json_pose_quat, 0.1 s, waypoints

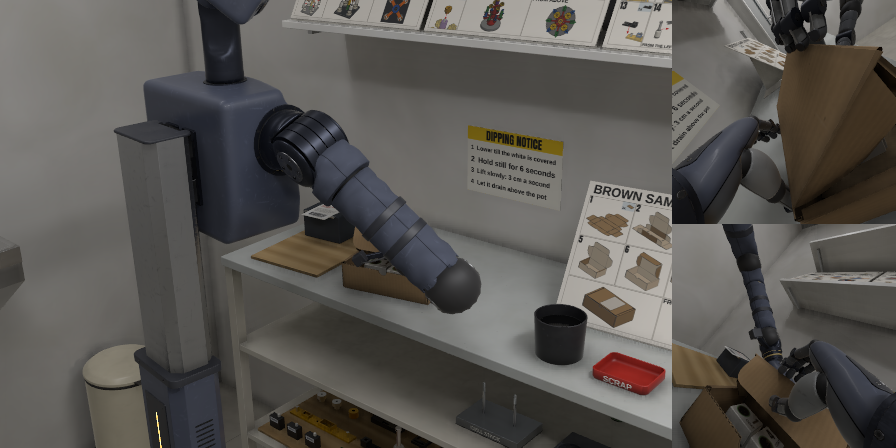R 425 0 139, 41 70 -59, 30 51 81, 34, tips 16 22 125, 21 71 125, 4 72 125, -13 72 122, -28 74 109. L 544 59 41, 9 -23 -97, -35 90 -24, 96, tips 15 12 123, 21 -105 124, 4 -106 125, -12 -107 122, -28 -104 102. Base. Camera -806 -1396 878, 58 73 -36, 77 -63 -4
{"right": {"position": [0.425, 0.000, 0.139], "rotation": [0.121, 0.234, 0.859, 0.439], "gripper": 0.034, "thumb": [0.016, 0.022, 0.125], "index": [0.021, 0.071, 0.125], "middle": [0.004, 0.072, 0.125], "ring": [-0.013, 0.072, 0.122], "little": [-0.028, 0.074, 0.109]}, "left": {"position": [0.544, 0.059, 0.041], "rotation": [0.023, -0.183, 0.975, -0.121], "gripper": 0.096, "thumb": [0.015, 0.012, 0.123], "index": [0.021, -0.105, 0.124], "middle": [0.004, -0.106, 0.125], "ring": [-0.012, -0.107, 0.122], "little": [-0.028, -0.104, 0.102]}, "base": [0.000, 0.000, 0.000]}

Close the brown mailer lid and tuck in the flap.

{"right": {"position": [0.426, 0.001, 0.138], "rotation": [0.121, 0.233, 0.859, 0.439], "gripper": 0.035, "thumb": [0.014, 0.021, 0.124], "middle": [0.004, 0.070, 0.125]}, "left": {"ring": [-0.012, -0.106, 0.122], "little": [-0.028, -0.105, 0.103]}, "base": [0.000, 0.000, -0.001]}
